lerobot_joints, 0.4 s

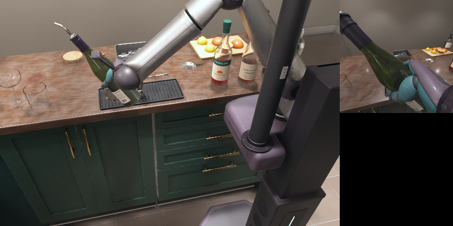R joints -77 40 7 90 101 -64 -9, 318 554 182, 44 51 -74, 86 -47 18, 49, tips 16 13 123, 20 76 124, 4 76 125, -12 83 121, -28 87 109. Torso joints 806. Camera -548 518 740, 74 -16 -65, -22 -98 0
{"j1.pos": -77.1, "j2.pos": 39.8, "j3.pos": 7.3, "j4.pos": 90.3, "j5.pos": 100.6, "j6.pos": -63.8, "j7.pos": -9.5, "grip.pos": 51, "thumb_x.pos": 15.8, "thumb_y.pos": 12.8, "thumb_z.pos": 123.3, "index_x.pos": 19.9, "index_y.pos": 76.5, "index_z.pos": 124.3, "middle_x.pos": 3.9, "middle_y.pos": 76.2, "middle_z.pos": 124.9, "ring_x.pos": -12.1, "ring_y.pos": 82.5, "ring_z.pos": 121.4, "little_x.pos": -28.4, "little_y.pos": 87.4, "little_z.pos": 109.5, "t1.pos": 806.0}

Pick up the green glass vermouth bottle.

{"j1.pos": -73.0, "j2.pos": 29.5, "j3.pos": 11.0, "j4.pos": 104.9, "j5.pos": 110.4, "j6.pos": -68.7, "j7.pos": -26.7, "grip.pos": 35, "thumb_x.pos": 17.5, "thumb_y.pos": 44.9, "thumb_z.pos": 116.9, "index_x.pos": 20.2, "index_y.pos": 58.5, "index_z.pos": 121.7, "middle_x.pos": 4.2, "middle_y.pos": 67.4, "middle_z.pos": 122.1, "ring_x.pos": -13.1, "ring_y.pos": 77.5, "ring_z.pos": 121.4, "little_x.pos": -26.9, "little_y.pos": 83.7, "little_z.pos": 110.3, "t1.pos": 806.6}
